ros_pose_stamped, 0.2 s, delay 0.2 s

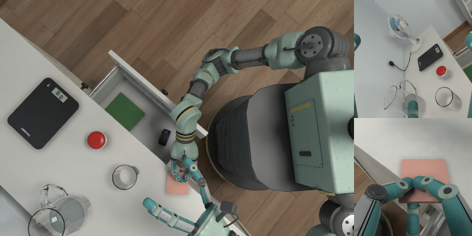R 428 112 251, 9 85 -53, 83 -36 -43, 9, tips 0 -8 148, 8 3 148, -18 11 148. L 470 105 607, 73 -67 -15, -68 -69 -26, 142, tips 0 82 147, 71 -41 147, -71 -41 147. Camera 430 21 1182, 1 -12 -99, -100 7 -1
right_pose: {position: {x: 0.4284, y: 0.1119, z: 0.2505}, orientation: {x: -0.780, y: -0.393, z: -0.266, w: 0.408}}
right_gripper: {position: 0.0089}
right_thumb: {thumb_x: 0.0000, thumb_y: -0.0077, thumb_z: 0.1476}
right_index: {index_x: 0.0080, index_y: 0.0033, index_z: 0.1478}
right_middle: {middle_x: -0.0181, middle_y: 0.0105, middle_z: 0.1482}
left_pose: {position: {x: 0.4703, y: 0.1053, z: 0.6070}, orientation: {x: 0.664, y: -0.364, z: 0.635, w: 0.154}}
left_gripper: {position: 0.1421}
left_thumb: {thumb_x: 0.0000, thumb_y: 0.0820, thumb_z: 0.1466}
left_index: {index_x: 0.0711, index_y: -0.0410, index_z: 0.1465}
left_middle: {middle_x: -0.0711, middle_y: -0.0410, middle_z: 0.1465}

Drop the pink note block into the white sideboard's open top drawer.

right_pose: {position: {x: 0.4289, y: 0.1118, z: 0.2551}, orientation: {x: -0.780, y: -0.393, z: -0.266, w: 0.408}}
right_gripper: {position: 0.0161}
right_thumb: {thumb_x: 0.0000, thumb_y: 0.0126, thumb_z: 0.1333}
right_index: {index_x: -0.0184, index_y: -0.0110, index_z: 0.1255}
right_middle: {middle_x: 0.0120, middle_y: -0.0072, middle_z: 0.1278}
left_pose: {position: {x: 0.4705, y: 0.1053, z: 0.6070}, orientation: {x: 0.664, y: -0.364, z: 0.635, w: 0.153}}
